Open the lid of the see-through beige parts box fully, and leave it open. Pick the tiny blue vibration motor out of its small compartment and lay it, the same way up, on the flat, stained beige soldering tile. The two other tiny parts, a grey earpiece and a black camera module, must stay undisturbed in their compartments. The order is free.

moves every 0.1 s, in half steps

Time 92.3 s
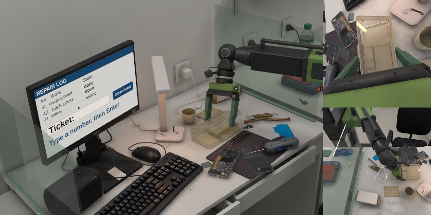C530 R539746642485588455429522567107e573687660

R494486506480500467500
R496486508484496465500
R496488508488494465500
R496488508493492464509
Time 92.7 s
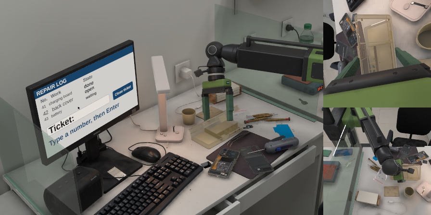C530 R539744643502585447434540563107e562687667

R494490506497490466500
R496492505500490471500
R498494504502490477500
hold
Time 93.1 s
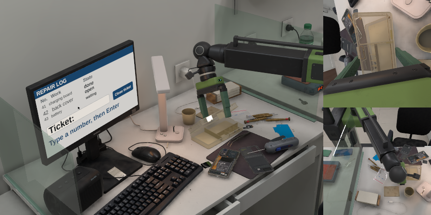C530 R538743644518583447437551559107e550687669

R498498501
R500500500500500500500
R499500498499502506500
hold
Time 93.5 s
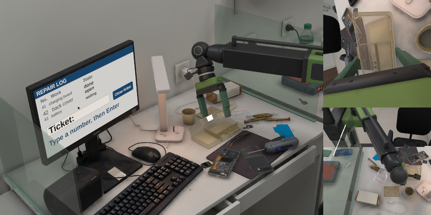C530 R538743644518583447437551559107e549687669

hold
R500500500
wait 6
R500500500501502502500
R498502501499502503510
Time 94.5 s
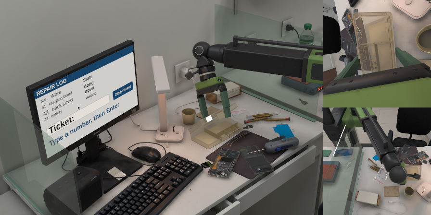C530 R538743644517583447437550559107e550687669

R498502501501502504500
R497502502499502506500
R498500504497504507500
R496500505497506509500
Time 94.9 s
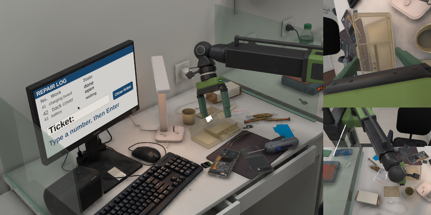C530 R538743644514583447437549560110e551687669

R494498506496508512497
R492498506497508517500
R492498506496508519500
R492496506496508519500
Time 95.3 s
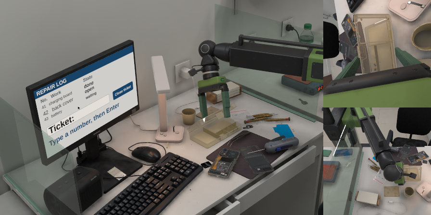C530 R537743645505583445435545562107e556687671

R493496507497510521500
R493496507497510521500
R493496507498508523500
R494496506498508523500
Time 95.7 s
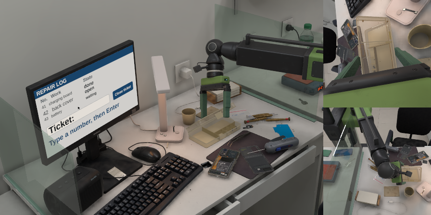C530 R536742646493582444434538564107e563687672

R493496504501506523500
R494496506503506522500
R493494504504506524500
R494496506506506523500
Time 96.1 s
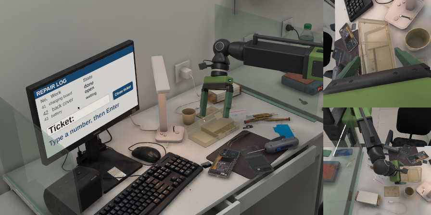C530 R535742647481581445432529567107e570687672

R496496505506504523500
R495496503507504522500
R497496502507502522500
R497496502509502520500
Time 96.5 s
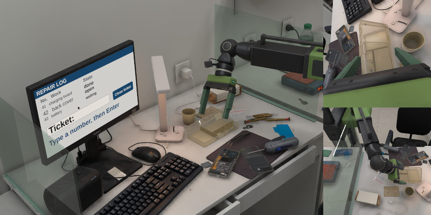C530 R534741648470580448430519569107e576687670

R497496502510502522500
R497496502512502521500
R497494502512502521500
R497494502513502520500
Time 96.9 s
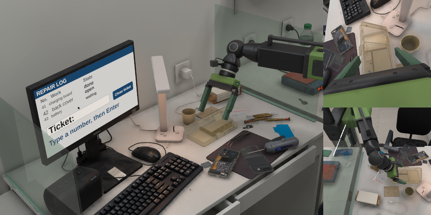C530 R534741648461579454430506571107e582687667

R498494504515502522500
R499492503516502523500
R499490503517502522500
R498490501517500522500
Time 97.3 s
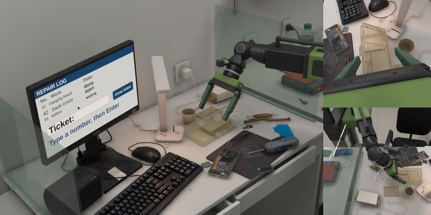C530 R534739649451578461430492571107e588687663

R497488502517500522500
R497486502517500522500
R498484504518502524500
R498480504518502524500
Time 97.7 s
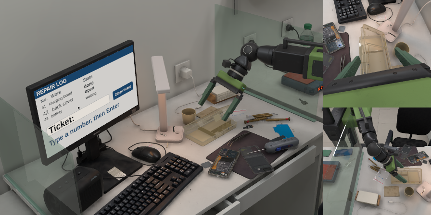C530 R533737649442575468432477570107e594687658

R497478507518502524500
R497476507518502524500
R496474508518502524500
R496472508518502524500
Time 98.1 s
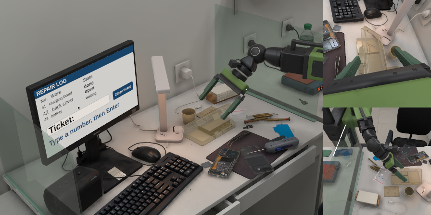C530 R533734650432570476437462567107e600687654

R494470509518502524500
R492468510517504522500
R492468513516504520500
R492470513513504520500
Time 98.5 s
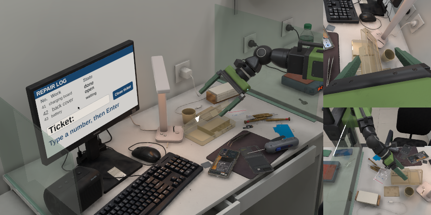C530 R532730652424563484443448564107e604687651

R490472514512502518500
R489476512510502515500
R479494505508500504500
R468512495508500494500
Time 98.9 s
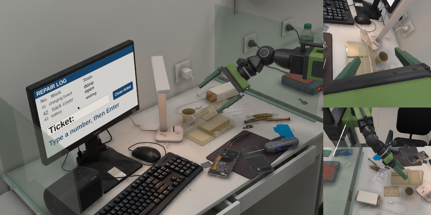C530 R530726653419558488448440561107e606687650

R457526490510498486500
R455530487510498483500
R467524491
hold
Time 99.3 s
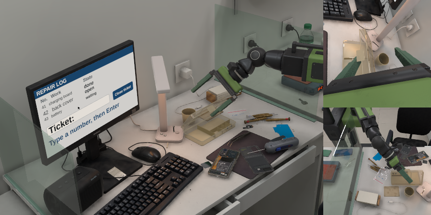C530 R523730652424564490443441557107e597687648

hold
hold
hold
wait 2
R479520502505508489500
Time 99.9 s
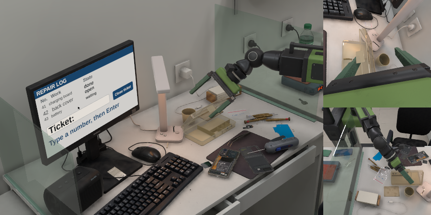C530 R523731652424565490443441557107e596687647

R463538503507518478500
R456552506510524469500
R461552507512526468500
R476538507510520476500
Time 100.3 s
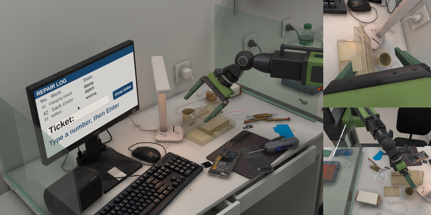C530 R517737652433574500441447561107e585687643

R489522505507512486500
hold
hold
hold
